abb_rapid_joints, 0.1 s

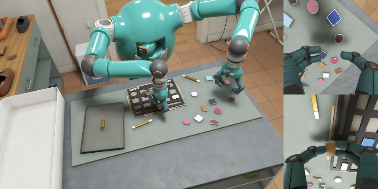R joints 114 45 -71 87 -85 94 58, 537 -56 48, 1 0 -100, -99 -16 -1, 18, tips 0 -18 129, 12 17 130, -12 17 130. L joints 132 72 -102 89 -68 83 70, 557 257 88, 0 0 -100, 87 50 0, 42, tips 0 30 130, 12 -28 130, -12 -28 130. Torso joints 400. Base. Camera 1187 -213 877, -67 8 -74, 22 97 -10
T_ROB_R: MoveAbsJ [113.6,45.3,-71.4,87.1,-85.1,93.8,58.1], vmax, fine, tool0;
T_ROB_R: g_MoveTo 17.9;
T_ROB_R: Set_thumb [0.0,-18.1,129.0];
T_ROB_R: Set_index [11.5,17.0,130.0];
T_ROB_R: Set_middle [-11.5,16.7,129.9];
T_ROB_L: MoveAbsJ [131.7,71.8,-101.9,88.9,-67.6,82.7,69.8], vmax, fine, tool0;
T_ROB_L: g_MoveTo 41.7;
T_ROB_L: Set_thumb [0.0,30.5,129.8];
T_ROB_L: Set_index [11.5,-28.3,130.2];
T_ROB_L: Set_middle [-11.5,-28.3,130.2];
Set_torso [399.8];
Set_base [0.0,0.0,0.0];

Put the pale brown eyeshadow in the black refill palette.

T_ROB_R: MoveAbsJ [115.0,43.6,-72.9,93.6,-83.5,92.5,72.5], vmax, fine, tool0;
T_ROB_R: g_MoveTo 3.1;
T_ROB_R: Set_thumb [0.0,-14.3,127.4];
T_ROB_R: Set_index [11.5,13.3,128.2];
T_ROB_R: Set_middle [-11.5,13.0,128.2];
T_ROB_L: g_MoveTo 41.9;
T_ROB_L: Set_thumb [0.0,30.4,129.9];
T_ROB_L: Set_index [11.5,-28.6,130.3];
T_ROB_L: Set_middle [-11.5,-28.6,130.3];
Set_base [-0.1,0.2,0.0];
